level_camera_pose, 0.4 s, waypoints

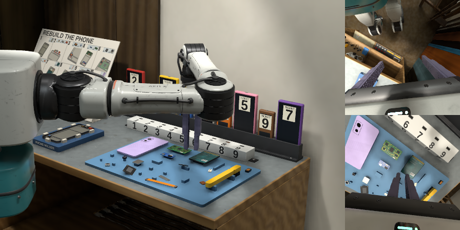R 61 575 1512, 0 100 1, 98 0 -22, 17. L -620 459 1490, 0 100 0, -100 0 -3, 128. Camera 639, 0 31 95, 100 -1 0
R515644628500600501598500478017 L345615623500600500400500497128

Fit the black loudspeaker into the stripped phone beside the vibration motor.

R553646613500600500582500443017
